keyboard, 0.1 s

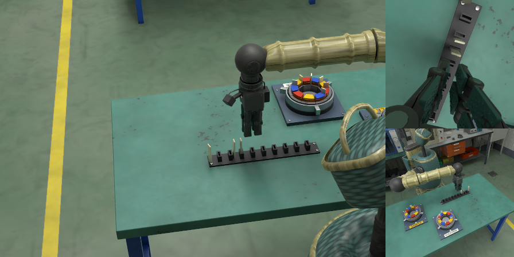R 104 1124 1439, 1 100 0, -16 0 99, 13. Base. Camera 1234, -4 61 79, 100 6 0

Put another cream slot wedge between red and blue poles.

-
